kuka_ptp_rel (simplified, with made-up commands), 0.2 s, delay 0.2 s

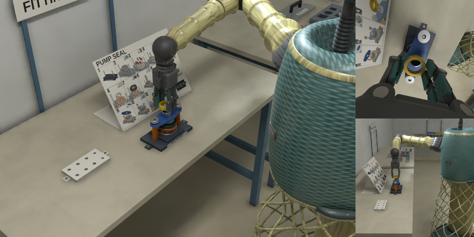R joints 127 87 46 135 86 84 4, 478 -417 152, 0 0 -100, -69 73 -1, 48. Torso joints 729. Base. Camera 590 1016 1112, -9 -81 -58, -99 11 0

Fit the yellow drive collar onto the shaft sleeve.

PTP_REL {A1 -0.09, A2 -0.03, A3 -0.09, A4 -0.05, A5 -0.11, A6 -0.14, A7 -0.01}
GRIP(40.1)
